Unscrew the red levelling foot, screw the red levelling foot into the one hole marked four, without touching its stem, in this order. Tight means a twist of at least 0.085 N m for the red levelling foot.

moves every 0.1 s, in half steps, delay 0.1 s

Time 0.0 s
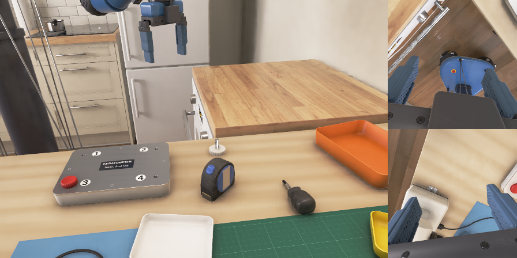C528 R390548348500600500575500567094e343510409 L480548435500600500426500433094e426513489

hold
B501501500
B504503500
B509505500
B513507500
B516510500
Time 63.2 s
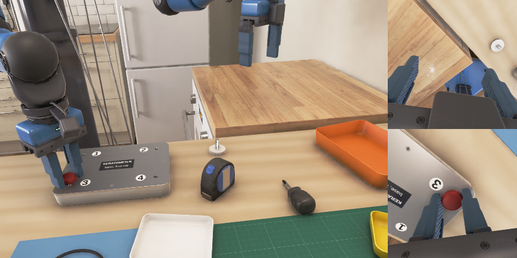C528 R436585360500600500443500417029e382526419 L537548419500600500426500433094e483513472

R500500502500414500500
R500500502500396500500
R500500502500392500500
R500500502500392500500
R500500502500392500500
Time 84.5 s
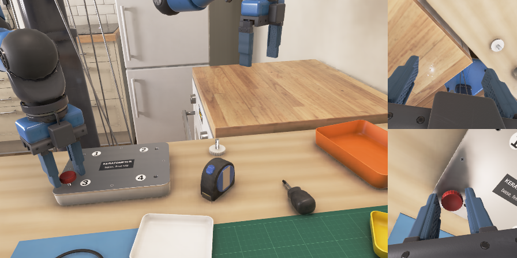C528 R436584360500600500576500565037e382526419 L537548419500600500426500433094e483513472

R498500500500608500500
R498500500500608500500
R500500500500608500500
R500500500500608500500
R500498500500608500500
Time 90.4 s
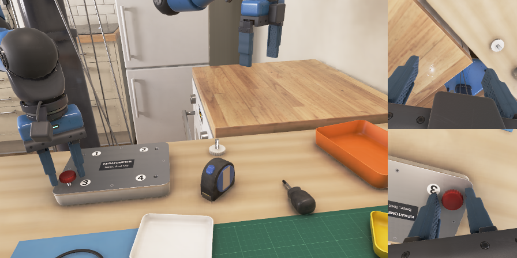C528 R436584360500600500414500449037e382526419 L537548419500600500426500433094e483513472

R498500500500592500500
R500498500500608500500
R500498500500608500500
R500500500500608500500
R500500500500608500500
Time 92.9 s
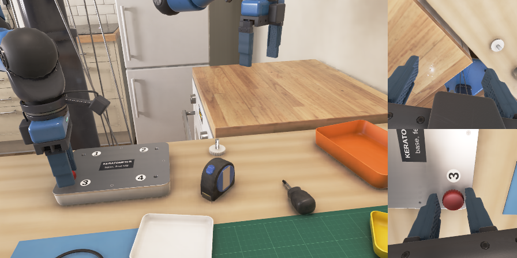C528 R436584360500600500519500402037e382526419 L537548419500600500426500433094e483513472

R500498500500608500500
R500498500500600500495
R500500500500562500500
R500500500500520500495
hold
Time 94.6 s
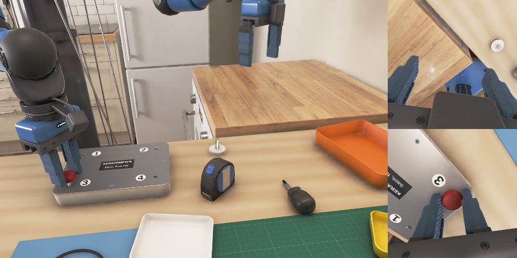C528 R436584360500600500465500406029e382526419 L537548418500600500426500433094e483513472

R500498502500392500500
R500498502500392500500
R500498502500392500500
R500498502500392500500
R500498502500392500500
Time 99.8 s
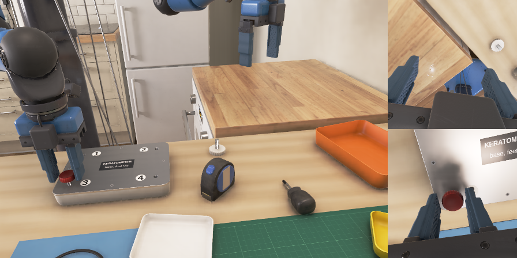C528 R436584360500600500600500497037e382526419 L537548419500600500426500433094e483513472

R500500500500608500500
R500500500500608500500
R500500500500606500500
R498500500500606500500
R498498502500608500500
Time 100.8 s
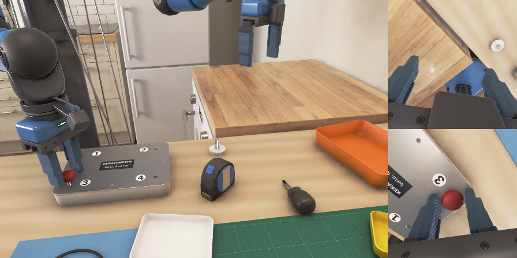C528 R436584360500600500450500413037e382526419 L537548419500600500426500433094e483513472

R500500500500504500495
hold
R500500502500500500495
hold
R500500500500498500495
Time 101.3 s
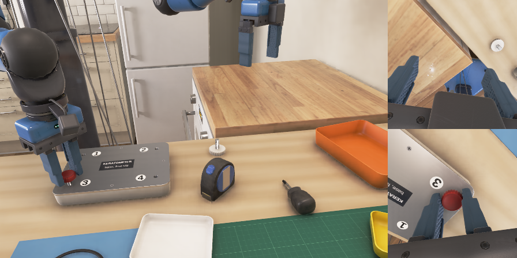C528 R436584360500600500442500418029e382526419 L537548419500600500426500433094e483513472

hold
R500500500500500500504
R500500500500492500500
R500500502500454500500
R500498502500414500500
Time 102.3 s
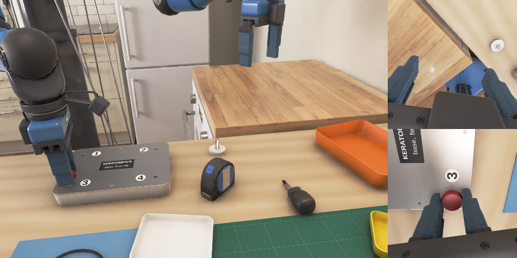C528 R436584360500600500536500407029e382526419 L537548418500600500426500433094e483513472

R500498502500392500500
R500498502502392500500
R498498502502392500500
R498498502500392500500
R498498502500392500500
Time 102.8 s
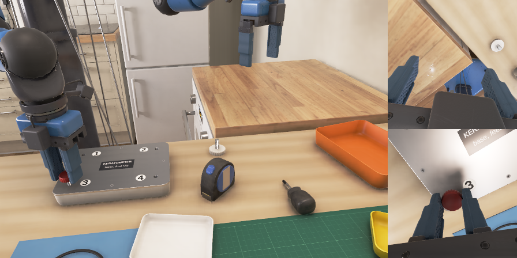C528 R436584360500600500599500484029e382526419 L537548418500600500426500433094e483513472

R498498502500392500500
R498498502500392500500
R498498502500392500500
R498498502500392502500
R498498502500392502500
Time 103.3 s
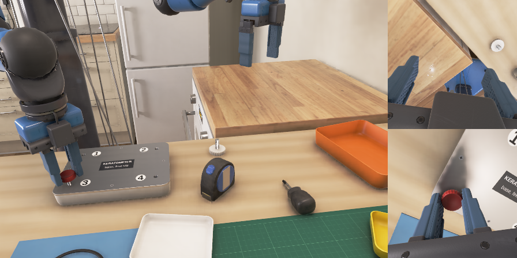C528 R436584360500600500563500578029e382526419 L537548418500600500426500433094e483513472

R498498502500392500500
R498498502500392500500
R498498502500392500500
R498498502500394500500
R498498500500394500500
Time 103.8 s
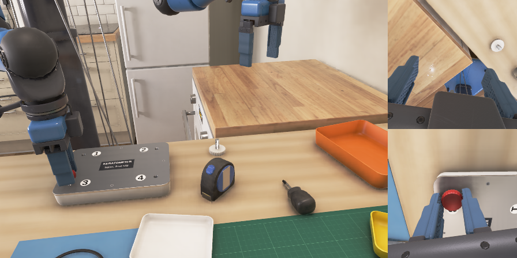C528 R436584360500600500464500593029e382526419 L537548418500600500426500433094e483513472

R498498500500392500500
R498498500500392500500
R498498500500392500500
R498498500500392500500
R498498500500392500500
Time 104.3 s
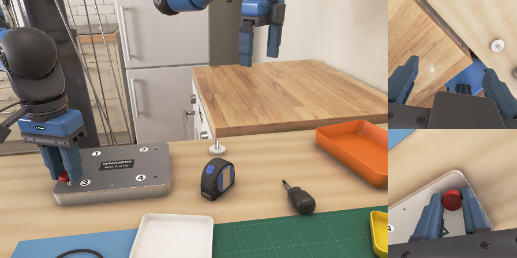C528 R436584360500600500401500516029e382526419 L537548419500600500426500433094e483513472

R498498500500400500510
R500498500500438500508
hold
hold
R500498500500500500500
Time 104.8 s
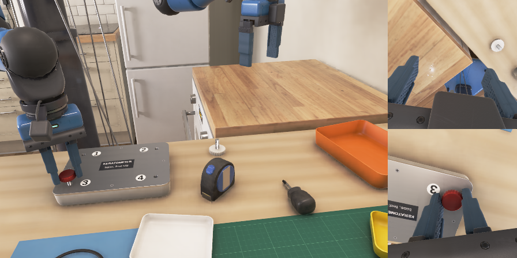C528 R436584360500600500414500450029e382526419 L537548419500600500426500433094e483513472

hold
hold
hold
R498500502500546500500
R498500500500592500500
R500500500500606500500
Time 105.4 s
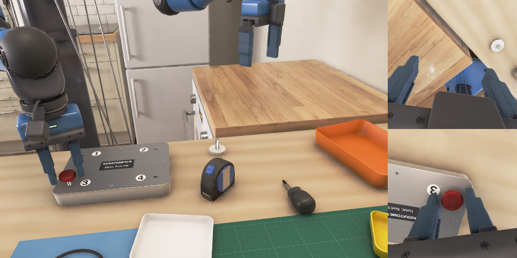C528 R436584360500600500407500463037e382526419 L537548419500600500426500433094e483513472

R500500500500608500500
R500500500500608500500
R500500500500608500500
R500498500500608500500
R500498502500608500500
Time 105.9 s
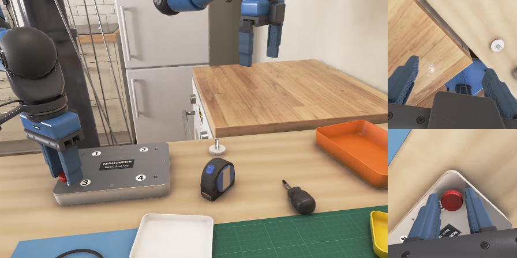C528 R436584360500600500421500561037e382526419 L537548419500600500426500433094e483513472

R498500502500608500500
R498500500500608500500
R500500500500608500500
R500498500500608500500
R500498500500608500500
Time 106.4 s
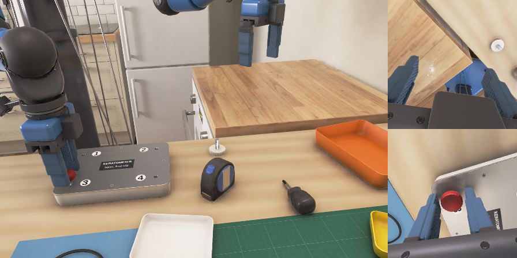C528 R436584360500600500513500599037e382526419 L537548419500600500426500433094e483513472

R500500500500608500500
R500500500500608500500
R500500500500608500500
R500500500500606500500
R500498500500608500500
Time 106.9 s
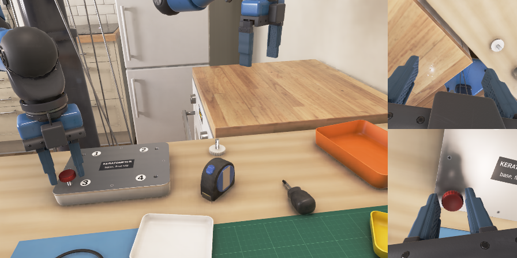C528 R436584360500600500592500538037e382526419 L537548419500600500426500433094e483513472

R500498500500608500500
R500500500500608500500
R500500500500608498500
R500500500500608498500
R498500502500606500500
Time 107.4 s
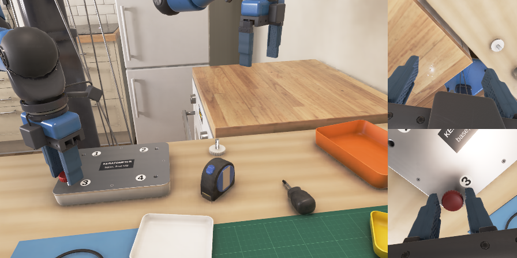C528 R436584360500600500579500439037e382526419 L537548419500600500426500433094e483513472

R498498500500606500500
R500498500500608500500
R500500500500608500495
R500500500500608500500
R500500500500600500495
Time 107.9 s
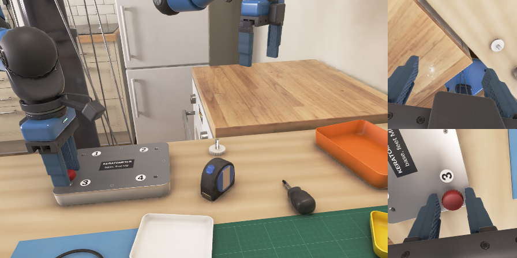C528 R436584360500600500488500401037e382526419 L537548419500600500426500433094e483513472

R500500500500562500500
R500498500500522500495
R500498502500502500495
R500500502500498500495
hold
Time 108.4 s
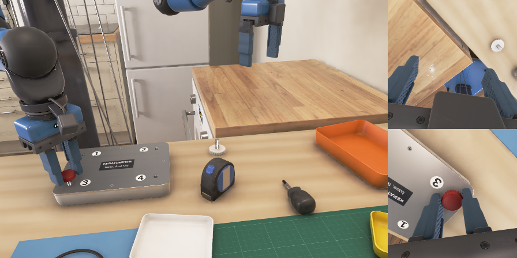C528 R436584360500600500442500418029e382526419 L537548419500600500426500433094e483513472

R500500500500500500495
hold
R500500500500500500504
hold
R500500502500492500500
R500500502500454500500
R500500502500412500500
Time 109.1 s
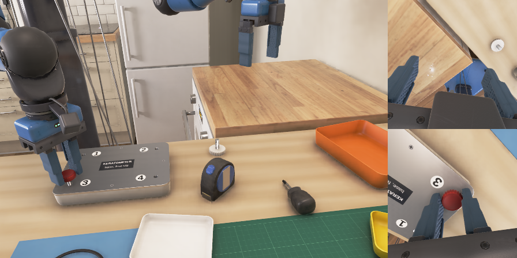C528 R436584360500600500449500414029e382526419 L537548419500600500426500433094e483513472

R500500502500394500500
R500500502500394500500
R500500502500392500500
R500500502500392500500
R500500502500392500500
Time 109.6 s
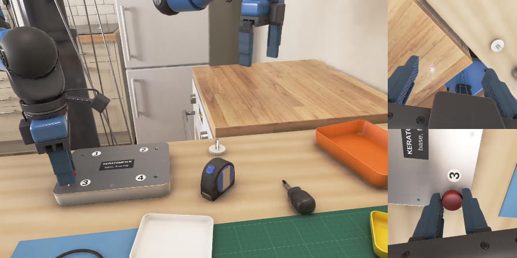C528 R436584360500600500546500411029e382526419 L537548418500600500426500433094e483513472

R500500502500392500500
R498500502500392500500
R498500502500392500500
R498500502502392500500
R498500502502392500500
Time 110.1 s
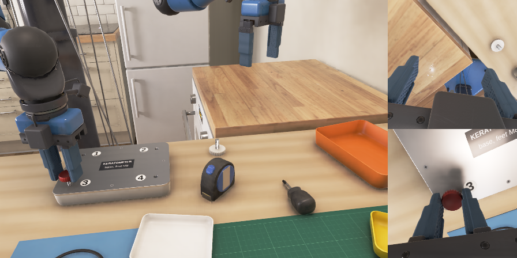C528 R436584360500600500600500495029e382526419 L537548419500600500426500433094e483513472

R498500502500392500500
R498500502500392500500
R498500502500392500500
R498500502500392500500
R498500502500394500500
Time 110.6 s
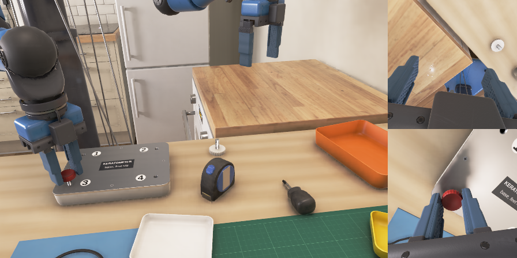C528 R436584360500600500554500584029e382526419 L537548419500600500426500433094e483513472

R498500502500394502500
R498500502500392502500
R498500502500392500500
R498500502500392500500
R498500500500392500500
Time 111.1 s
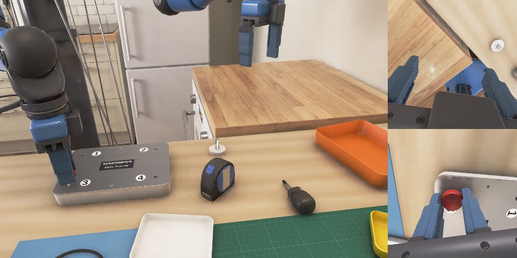C528 R436584360500600500455500589029e382526419 L537548418500600500426500433094e483513472

R498500500500392500500
R498500500500392500500
R498500500500392500500
R498500500500392500500
R498500500500392500500
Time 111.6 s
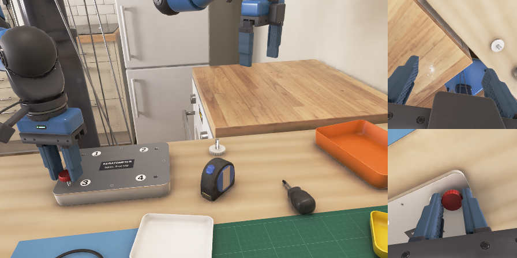C528 R436584360500600500400500506029e382526419 L537548419500600500426500433094e483513472

R498500500500400500510
R498500500500438500508
hold
R500498500
hold
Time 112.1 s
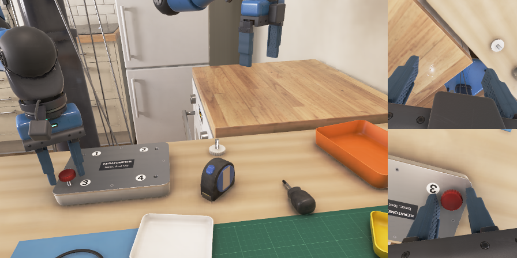C528 R436584360500600500414500449039e382526419 L537548419500600500426500433094e483513472

hold
hold
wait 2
R500500500500546500500
R500500500500592500500
R500500500500606500500
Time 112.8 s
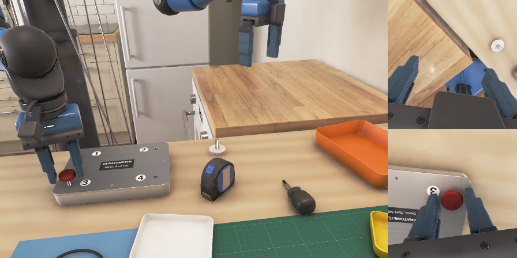C528 R436583360500600500404500473037e382526419 L537548419500600500426500433094e483513472

R500500502500608500500
R500500502500608500500
R500498500500608500500
R498498500500608500500
R498500500500608500500
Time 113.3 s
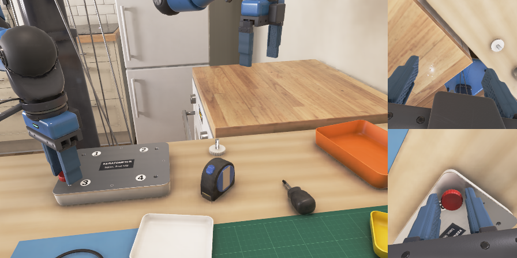C528 R436583360500600500428500569037e382526419 L537548419500600500426500433094e483513472

R500500500500608500500
R500500500500608500500
R500500500500606500500
R500500500500606500500
R500498500502608500500
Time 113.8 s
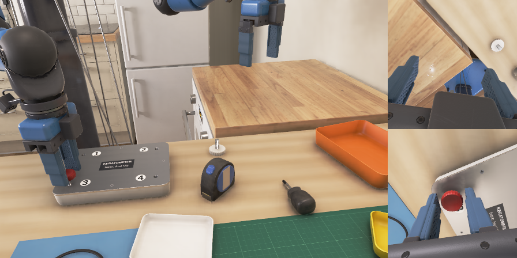C528 R436584360500600500523500597037e382526419 L537548419500600500426500433094e483513472

R500498500502608500500
R500500500500608500500
R500500500500608500500
R498500502500608500500
R498498500500608500500
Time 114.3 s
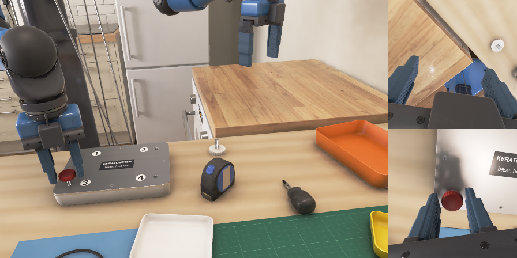C528 R436584360500600500596500528037e382526419 L537548419500600500426500433094e483513472

R500498500500608500500
R500500500500606500500
R500500500500608500500
R500500500500608500500
R500500500500608500500
